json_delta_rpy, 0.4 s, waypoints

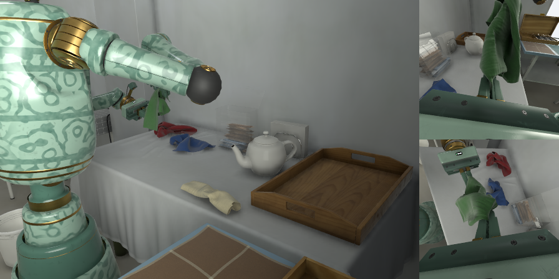R 416 -113 288, 44 43 -79, 89 -12 44, 2. L 428 -8 177, 14 -95 -29, -98 -10 -14, 2. Base. Camera -338 -1048 495, 68 66 -31, 68 -73 -5

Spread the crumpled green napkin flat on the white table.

{"right": {"position": {"x": 4.0, "y": -1.8, "z": -8.9}, "rotation": {"roll": 1.4, "pitch": 2.4, "yaw": 0.9}, "grip": 0.03}, "left": {"position": {"x": 4.7, "y": 36.8, "z": 42.0}, "rotation": {"roll": 11.4, "pitch": -3.7, "yaw": 3.0}, "grip": 0.00}, "base": {"forward": 0.0, "left": 0.1, "turn_left": 0.0}}
